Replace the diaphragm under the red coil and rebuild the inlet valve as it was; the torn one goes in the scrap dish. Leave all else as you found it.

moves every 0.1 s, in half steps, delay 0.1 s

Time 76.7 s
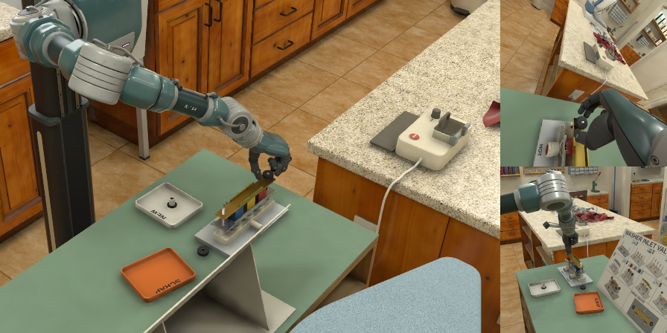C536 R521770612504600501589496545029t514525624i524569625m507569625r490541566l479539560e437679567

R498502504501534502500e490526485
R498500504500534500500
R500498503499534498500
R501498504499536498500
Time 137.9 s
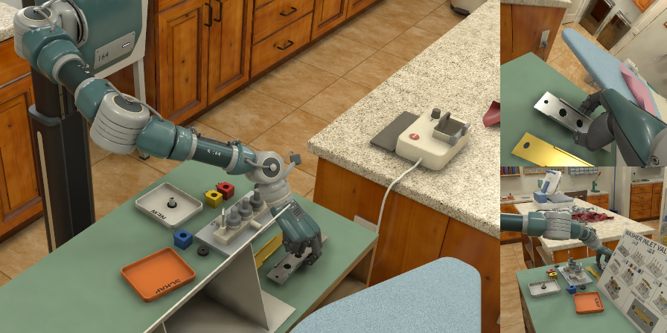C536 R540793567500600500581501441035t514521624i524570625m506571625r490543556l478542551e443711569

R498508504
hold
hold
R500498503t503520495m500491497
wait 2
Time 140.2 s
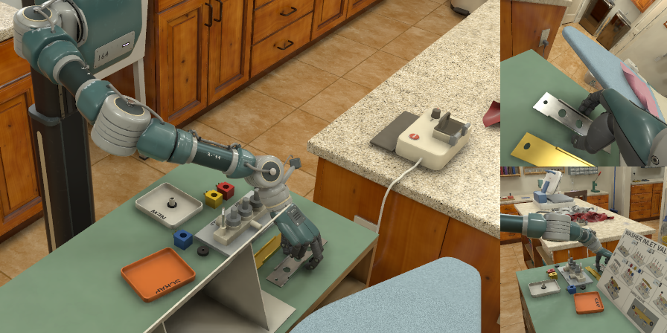C536 R540794568500600500581500441046t515514624i525576625m506576625r490543556l478542551e443713570

R497462502t500501500i499501500r500498506l501498505
R497428502t500501500r500499505l500499504
R498402507t500503500i499499500m500499500r500499508l501499508e490448485
R491392517t500505500i500497500m500498500r500500505l501499505e488436484
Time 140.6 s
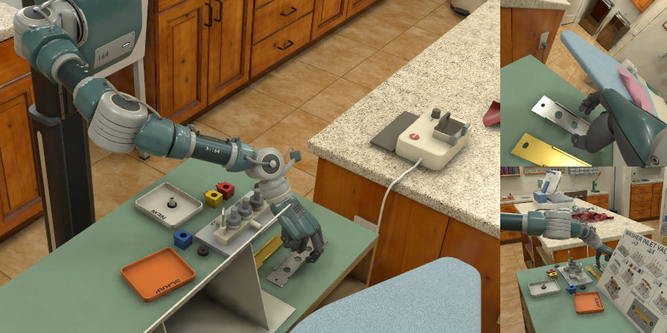C536 R540787567500600500581500441046t515516624i524577625m506577625r490541560l478540554e442709568

R479400535t500502500i500499500r500500504l501499504
R462428561t500507499i500497499m500497499r500500501l500500501
R447458585t500499500i500501500m500500501r500500501
R439482597m500501500e485482491
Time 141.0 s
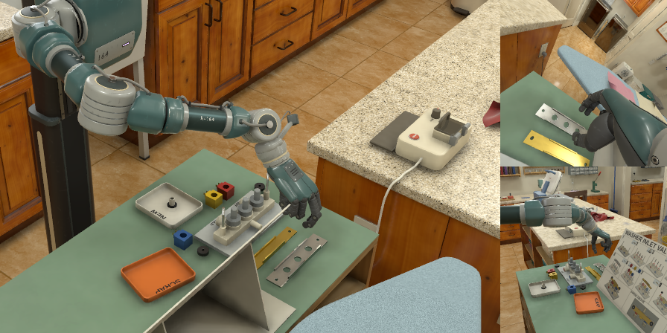C536 R536767574500600500581500441040t515520624i524574625m506575625r490540565l479539559e437697564

R436494599e496486498
R437502598e501492502
R444504590e505498503
R458516569
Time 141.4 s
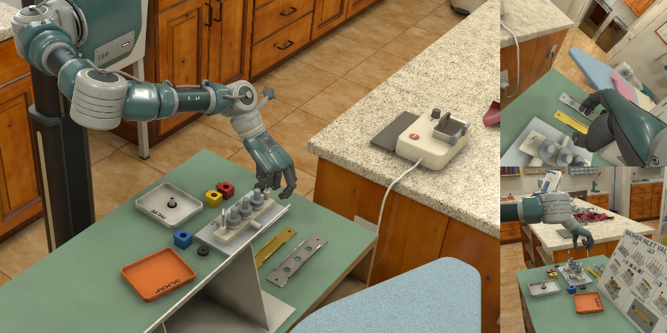C536 R523765594500600500581499441042t515518624i524575625m506576625r490540566l478539560e435694563

R470530546
R485540522
R495538509
R500524503
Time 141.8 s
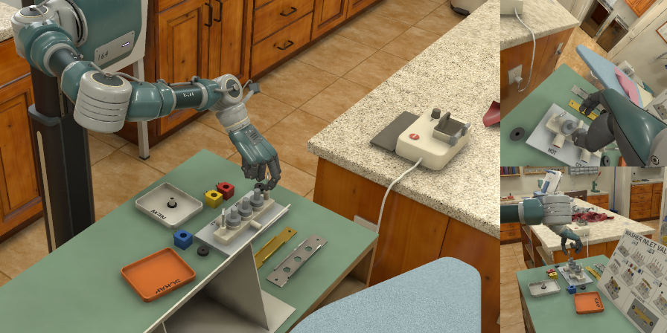C536 R516770604500600500581500441042t515518624i524575625m506576625r490540566l478539560e437697564

hold
hold
hold
R500500503
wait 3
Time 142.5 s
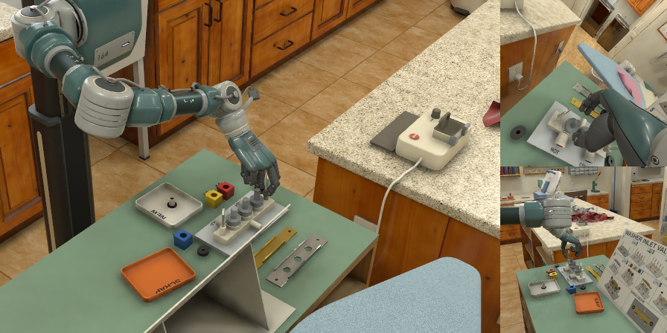C536 R516773604500600500581500441042t515518624i524575625m506576625r490540566l478539560e437699564

R500510503
R501524504
R501538504e512516508
R500544503e508522507
R500536503e508520507
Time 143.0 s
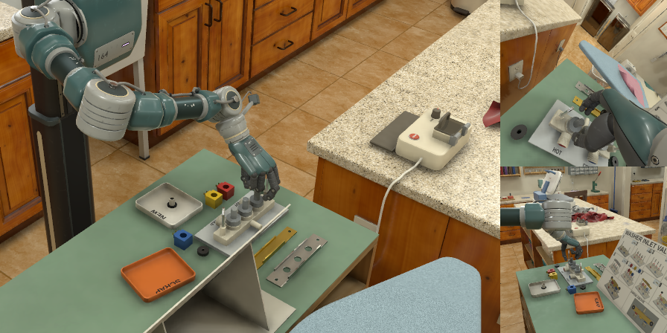C536 R516778604500600500581500441042t515518624i524575625m506576625r490540566l478539560e438701565

R498524501e502516503
R498512501
hold
R500500503
